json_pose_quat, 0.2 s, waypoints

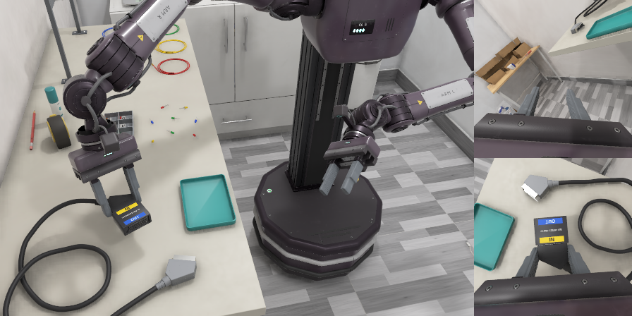R 528 -673 923, 32 13 -94, 45 -89 3, 49. L 530 -239 877, 72 -63 -28, -65 -47 -60, 48. Camera 1099 -570 1495, -74 15 -65, 20 98 0
{"right": {"position": [0.528, -0.673, 0.923], "rotation": [0.026, -0.958, -0.230, -0.172], "gripper": 0.049}, "left": {"position": [0.530, -0.239, 0.877], "rotation": [0.012, 0.612, -0.516, 0.599], "gripper": 0.048}}

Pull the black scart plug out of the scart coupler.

{"right": {"position": [0.510, -0.633, 0.933], "rotation": [0.028, -0.962, -0.217, -0.166], "gripper": 0.039}, "left": {"position": [0.524, -0.260, 0.897], "rotation": [0.008, 0.509, -0.573, 0.643]}}
